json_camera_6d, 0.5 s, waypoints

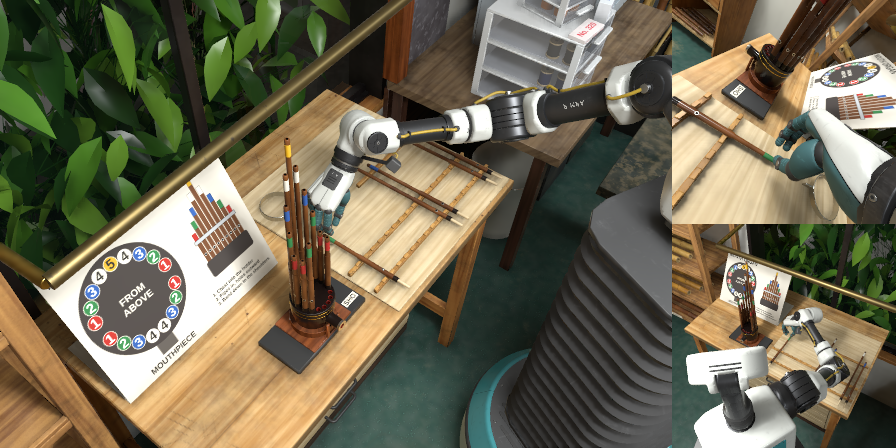R -9 3 1395, -3 68 74, -61 57 -55, 13, tips 14 33 124, 23 61 125, 6 61 125, -10 40 66, -22 39 59. Base. Camera 1136, 0 -65 -76
{"arm": {"position": [-0.009, 0.003, 1.395], "rotation": [0.791, 0.469, -0.394, -0.611, 0.568, -0.552], "gripper": 0.013, "thumb": [0.014, 0.033, 0.124], "index": [0.023, 0.061, 0.125], "middle": [0.006, 0.061, 0.125], "ring": [-0.010, 0.040, 0.066], "little": [-0.022, 0.039, 0.059]}, "base": [0.000, 0.000, 0.000]}

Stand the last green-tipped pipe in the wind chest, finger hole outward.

{"arm": {"position": [-0.011, 0.032, 1.427], "rotation": [0.786, 0.470, -0.402, -0.618, 0.564, -0.547], "gripper": 0.013, "thumb": [0.015, 0.033, 0.124], "index": [0.023, 0.061, 0.125], "middle": [0.006, 0.061, 0.126], "ring": [-0.010, 0.040, 0.066], "little": [-0.021, 0.040, 0.059]}, "base": [0.000, 0.000, 0.000]}
